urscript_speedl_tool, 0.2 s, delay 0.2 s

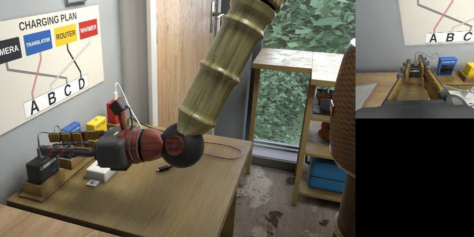R -251 346 661, -94 17 29, 30 1 95, 23. Base. Camera 457, 0 39 92, 100 -1 0

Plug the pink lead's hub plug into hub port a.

speedl(in_tool([-0.019, 0.027, -0.164, -0.05, -0.93, 0.79]), a=5)
rq_move(205)
set_base([0.000, 0.000, 0.00])
